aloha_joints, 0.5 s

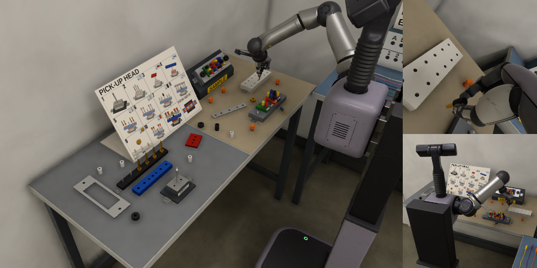R joints 134 39 20 97 93 77 -46, 490 -344 960, 1 0 -100, -9 -100 0, 1, tips 13 29 105, 14 49 106, 5 37 55, -8 35 49. Torso joints 784. Base. Camera -48 1015 1833, 40 -64 -65, -85 -53 0
[2.339, 0.679, 0.354, 1.685, 1.627, 1.343, -0.805, 0.02, 0.013, 0.029, 0.105, 0.014, 0.049, 0.106, 0.005, 0.037, 0.055, -0.008, 0.035, 0.049, 0.784, 0.000, 0.000, 0.000]

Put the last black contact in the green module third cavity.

[2.360, 0.531, 0.487, 1.995, 1.738, 1.408, -0.438, 0.00, 0.014, 0.037, 0.102, 0.015, 0.041, 0.104, 0.005, 0.037, 0.054, -0.008, 0.035, 0.049, 0.784, 0.000, 0.000, 0.000]
